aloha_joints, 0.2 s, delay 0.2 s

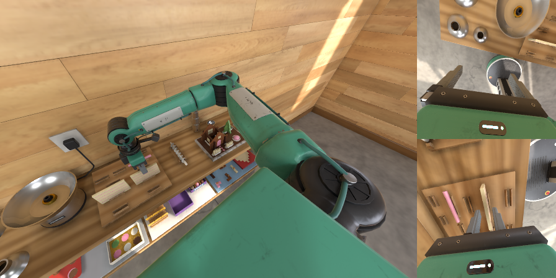R joints 91 24 -101 102 -91 79 -10, 543 -41 93, 0 1 -100, -100 4 0, 28. L joints 105 73 -81 119 -74 108 -131, 449 374 314, 0 0 -100, 0 -100 0, 110. Torso joints 606. Base. Camera 118 -49 599, 54 -44 -71, -63 -78 0
[1.834, 1.268, -1.414, 2.078, -1.292, 1.885, -2.281, 1.00, 1.592, 0.418, -1.761, 1.777, -1.588, 1.383, -0.173, 0.25, 0.606, 0.000, 0.000, 0.000]

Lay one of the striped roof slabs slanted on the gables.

[1.835, 1.269, -1.414, 2.078, -1.292, 1.885, -2.281, 1.00, 1.577, 0.417, -1.770, 1.775, -1.606, 1.371, -0.171, 0.25, 0.606, 0.000, 0.000, 0.000]
